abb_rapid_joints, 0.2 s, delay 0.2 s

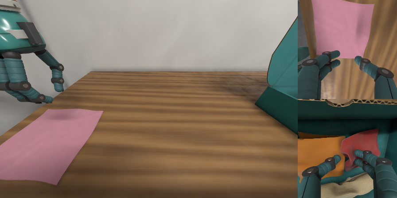R joints 36 95 -57 76 118 -65 -107, 349 -583 838, 1 22 -98, 0 98 22, 30, tips 0 -24 146, 12 23 146, -12 23 147. L joints 72 70 -61 117 -93 88 62, 402 237 933, 0 0 -100, 100 0 0, 32, tips 0 25 145, 12 -24 146, -12 -24 146. Torso joints 483. Base. Head 0 35. Camera 196 0 1055, 82 0 -57, 0 -100 0
T_ROB_R: MoveAbsJ [36.2,94.9,-57.0,76.5,118.1,-64.7,-106.6], vmax, fine, tool0;
T_ROB_R: g_MoveTo 29.6;
T_ROB_R: Set_thumb [0.0,-23.8,145.6];
T_ROB_R: Set_index [11.5,22.8,146.4];
T_ROB_R: Set_middle [-11.5,23.0,146.6];
T_ROB_L: MoveAbsJ [71.6,70.1,-61.4,116.7,-92.6,88.1,61.7], vmax, fine, tool0;
T_ROB_L: g_MoveTo 32.0;
T_ROB_L: Set_thumb [0.0,25.1,145.3];
T_ROB_L: Set_index [11.5,-24.3,146.3];
T_ROB_L: Set_middle [-11.5,-23.6,146.4];
Set_torso [482.7];
Set_base [0.0,0.0,0.0];
Set_head [-0.1,35.0];

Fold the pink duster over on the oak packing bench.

T_ROB_R: MoveAbsJ [37.9,98.7,-57.2,82.9,111.0,-63.6,-99.1], vmax, fine, tool0;
T_ROB_R: g_MoveTo 29.2;
T_ROB_R: Set_thumb [0.0,-23.7,145.6];
T_ROB_R: Set_index [11.5,22.4,146.3];
T_ROB_R: Set_middle [-11.5,22.8,146.6];
T_ROB_L: Set_thumb [0.0,25.5,145.2];
T_ROB_L: Set_index [11.5,-24.4,146.4];
T_ROB_L: Set_middle [-11.5,-24.3,146.7];
Set_base [0.0,-0.2,0.0];
